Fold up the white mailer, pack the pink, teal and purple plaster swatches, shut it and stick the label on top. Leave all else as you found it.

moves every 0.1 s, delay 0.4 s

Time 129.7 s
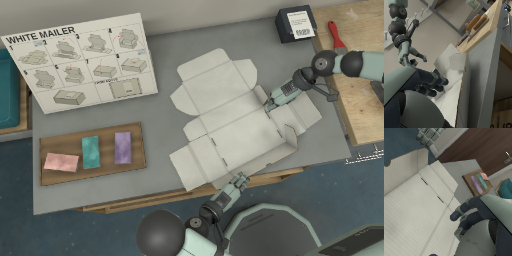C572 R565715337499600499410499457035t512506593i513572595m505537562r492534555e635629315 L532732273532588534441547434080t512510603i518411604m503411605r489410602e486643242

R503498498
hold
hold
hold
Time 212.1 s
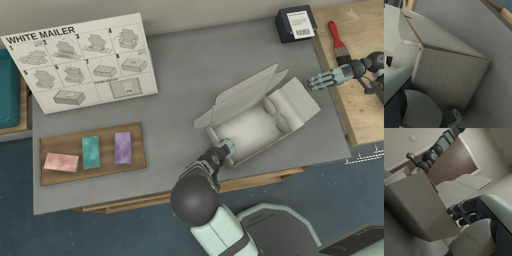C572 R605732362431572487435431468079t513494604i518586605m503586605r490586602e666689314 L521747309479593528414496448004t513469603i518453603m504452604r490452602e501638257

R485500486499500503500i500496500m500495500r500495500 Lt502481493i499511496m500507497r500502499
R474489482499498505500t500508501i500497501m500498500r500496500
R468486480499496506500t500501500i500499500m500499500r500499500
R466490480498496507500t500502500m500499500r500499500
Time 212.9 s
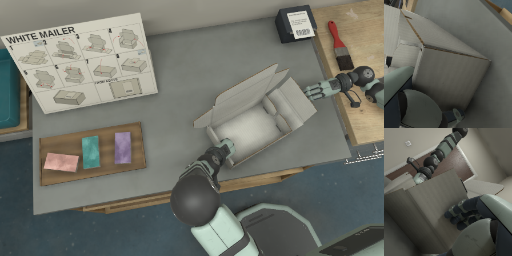C572 R593735351426565484441426468062t513503605i517578606m503579605r490578602e666690314 L521747309479593528414496448004t513469604i517453604m503453604r490452602e501638257

R480486490501494498500i500508499
R482487488502494496500i500506499
R483490488503495494500i500506499 L502498499501500500500t502478490i500512495r500502499
R481494486503496493500i501505500m500499500r500499500 Lt503474487i500513494m500506497r500502499
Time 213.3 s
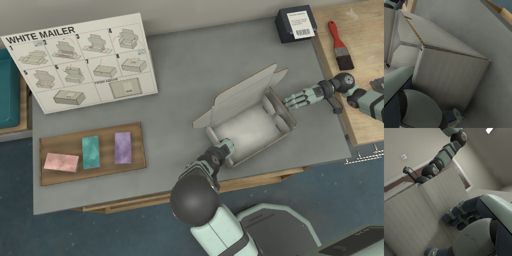C572 R580734344423559476449421466048t513512605i518571606m503575605r490578602e659694314 L521748309479594528414496448004t513470604i517453604m503453604r490452602e501638257

R479498486504498491500t500500499 Lt503471485i500514493m500507497r500502499
R483500490506500489500i501501500m500498500r500498500 Lt503471484i500515492r500503499
R491501494507502487500i500499500m500499500r500497500e494464507 Li501516492
R495503496508503485500t500508500i500494500m500497500r500495500
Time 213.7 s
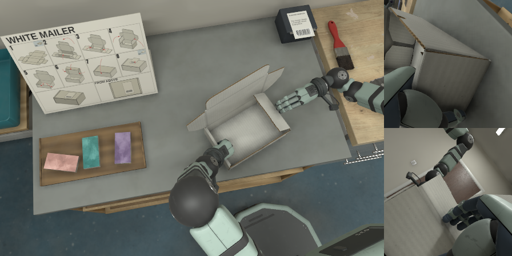C572 R573729340429565473448425459058t513502605i517569605m503577605r490578602e656686318 L520748308478593529414496448004t513471604i517454604m503454604r490454601e500638257

R497503496509503484500t500511501i500493501m500496500 Lt504472485m501508496
R496504497509502484500i500493500r500494500
R496505498509502485500t501507500m500497500r500494500
R497506498508502485500
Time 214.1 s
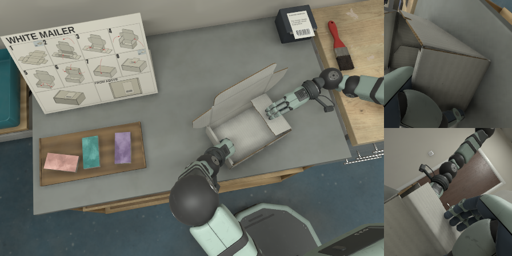C572 R567730337441578479435439454060t513503604i518576605m503575605r490575602e652671322 L521748309478593529414496448003t513469603i516454604m503453604r489453601e500638257

R497508498508502485500t501506500i500495500m500498500 Lt504472485i502517491
R498508498508502485500t501506500i500494500m500497500r500497500
R499507499507502488500t501506500m500496500r500497500
R500507499505502490500t501506500i499495500r500496500 Lt503471485i499515493
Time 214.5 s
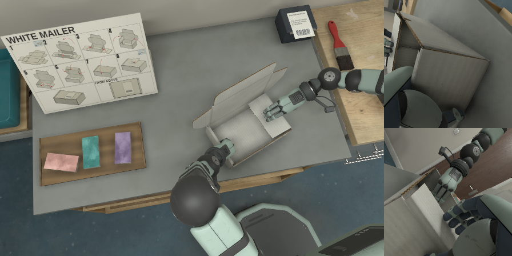C572 R567733336461592493422463450050t512509605i518571605m504571605r490568602e647655323 L521747309478593529414496448003t513470603i514454604m503453604r489454601e501638257

R500507499504502491500t500507500i499496500m500497500r500496500 Lt502474487i499512494m501506496
R500507500505501492500t500507499i500496500m500497500r500496500 Lt501480492i498508497m501504498r501502500
R502509500503501495500t500507499i500496500m500496500r499497500
R503511500501500499500t500507499i500495500m500496500r499497500 Lt501479491i498510496m500506498
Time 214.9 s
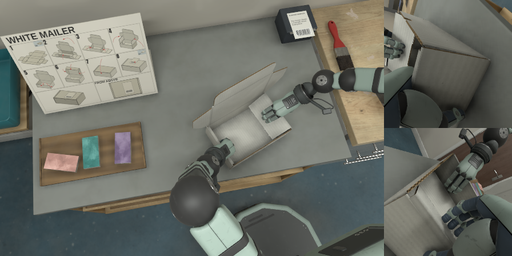C572 R567736337480598505415485449042t513512605i518567605m504568605r490565602e638645321 L521747309478593529414496448003t513470603i518454604m503454604r489454601e501638257

R504511500502500504500t500508499i500494499m500496499r500497500 Lt500481491i499511495m500506497r500503499
R505509500505500507500t501509498i500494499m500496499r500497500 Lt501478490i499513494m500507497r500504498
R505507499506499508500t501510498i500494499m500496499r500496500 Lt502475487i499514493m501507496
R505506499506498509500t501509498i500494499m500496499 Lt503471485i500516492m501508496r500504498
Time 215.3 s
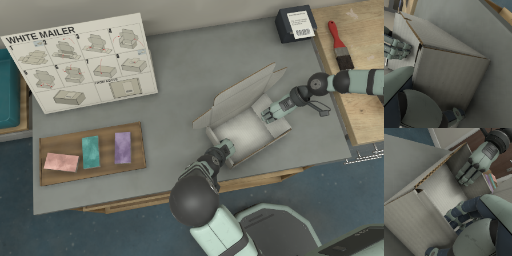C572 R568740337490599511413496450034t512517604i518563605m504564605r490560602e633642319 L521747309478593529414496448004t513470604i517453604m503453605r490453602e501638257

R507507500506497508500t501509499i500493499m500496500
R509508501506496506500t501509498i500492499m500496500r501497499
R507506501t501509498i500490498m500495499r501496499 Li502517491
Rt501509498i500489498m500494499r501495499
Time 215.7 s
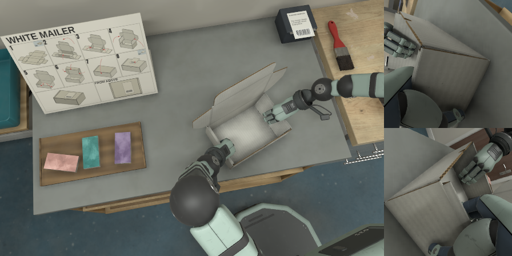C572 R569743338480596517415491449024t512523603i518559605m504560604r489557602e636645320 L521747309478593529414496448003t513470603i516453604m503453604r490454602e501638257

R503503500t501508498i500488497m500494498r500496499
Rt501510497m500494498r500496499 Lt503472485i500516492
Rt502511497i499488497m500494499r500496499
R503502500500500500500t502512496m500494498 L500500499i499515493
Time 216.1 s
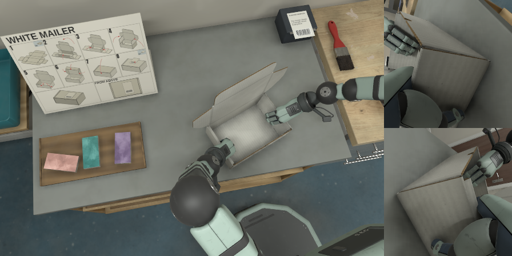C572 R570744339472593523418488445016t512528602i518557605m503557604r490556602e639648321 L521747309479593529414496449003t512470603i516454604m503453604r489454602e501638257

Rt502513495i499488496m500494498r500496499
Rt502514495i500487496m500493498r500495499 Lt502472485i497513493
Rt503514495i500486496
Rt503515494i500486495m501492497r501495498 Lt500473486i497513494
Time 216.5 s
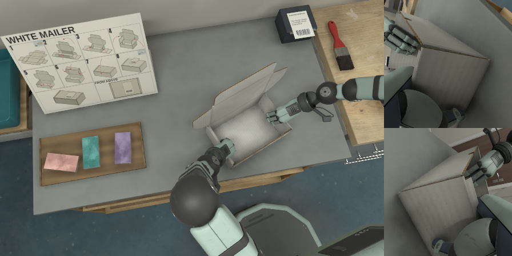C572 R571745339472593523418488445012t512530602i517554605m503554604r490554602e639648321 L521747309478593529414496448003t513470603i519454604m503453604r489454602e501638257

Rt503517493i499485495m501492497r501495498 Lt501474487i500515493
Rt503519493m501492497r501495498 Lt502473486i499516493r501505498
Li496513494
Rt504520492i500484494m500491497 Lt499471485i493510495
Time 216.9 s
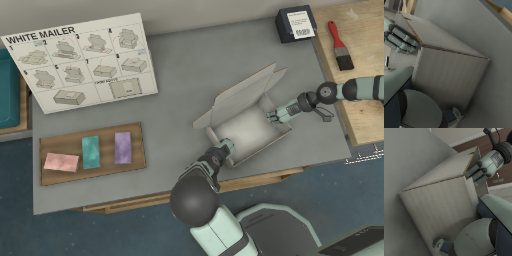C572 R571745339472593523418488444009t512531602i517552605m503553605r489552602e639648321 L521748309478593529414496448003t513469603i517453604m503453604r489453602e501638257

Rt504521491i500483493m500490496r500495498 Lt499473486i493510495
R500502500501500500500t504522490i500482493m500489496 Lt498478490i496510495m501506497r501503499
R499504502502499500500t505523489i500482492m500490495r500495498 Lt500476488i497513494m501507496r501504498
R498504502502499500500t505524488 Lt501473486i498516493m501508496r501505498
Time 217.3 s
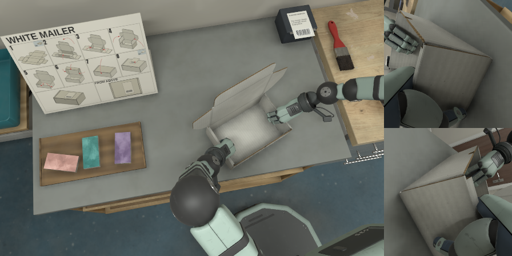C572 R571745339472593523418489444007t511532602i516551605m504552605r490552602e639648321 L521747309478593529415496448003t515470604i522454604m503454604r489454601e501638257

Li499516492
Li498515493
Lt499480491i498511495m500506497r501504499
Lt500477490i503514494m501507497r501504498
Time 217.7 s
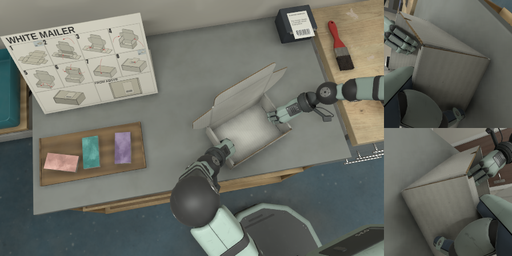C572 R571745339472593524418490444003t512533602i517548604m503549604r490550601e638648321 L521747309478593529414496448003t513469603i518453604m503453604r490454602e501638257

Lt501474487i502516492m501508496
Rt504522489i499485493 Li499515493
R500506500t504518493i499487495m501493497 Lt498478490i496508496m500505497r500502499
R500510500t503514495i499489496m501494497r500497499 Lt499476489i495509496m500506497
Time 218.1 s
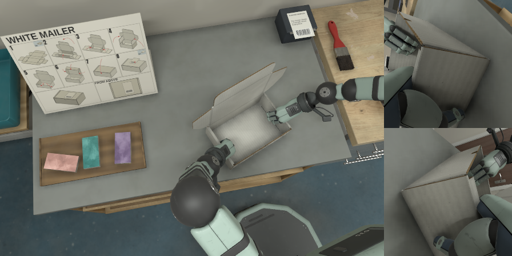C572 R571745339472593525418491444003t512533602i518548604m503549604r490550601e638648321 L521747309478593529414496448004t513470603i515453604m503453604r490454602e501638257

R500513501t503511496i500491496r500498500 Lt499473487i495511495r500503499
R501516501t503514495i500492497m500497499r500500501 Lt499477489r500503499
R502517501t503514495i500494498 Lt499481492i499510496m501505498
R503519502t503514495m500499500
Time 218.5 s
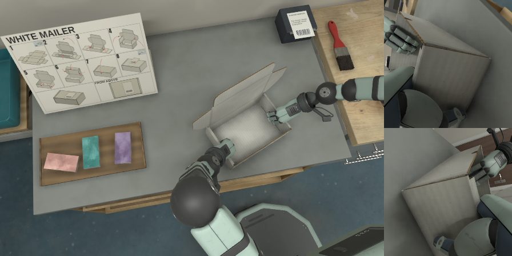C572 R571745339472593525418490443003t511533602i517548604m503549604r490550601e638648321 L521747309478593529415496448004t514470604i520454604m503454604r490454601e501638257

R503520502t503513495r500499500
R504521502i500495499 Lt500480491i499511495m500506497
R504520502t503513496 Lt500477489i498513494m500507496r501504498
Rt503513496i500496498r500499500 Lt501474487i498515493m500508496r501505498
